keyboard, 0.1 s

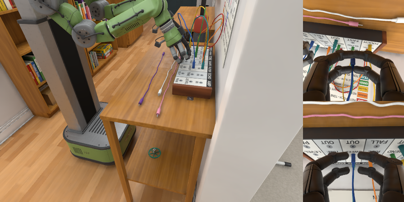R 142 341 729, 53 83 -17, 27 3 96, 16, tips 19 -16 131, 18 16 131, -18 16 131, -18 -16 131. L 141 309 930, 67 67 -32, 30 15 94, 0, tips 19 5 131, 18 -4 131, -18 -10 130, -18 8 130. Base. Camera 1183, -3 61 79, 100 4 0

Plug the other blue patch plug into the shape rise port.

R> a15 r3 s1 q1 j1 L> a6 r1 s13 i1 j2
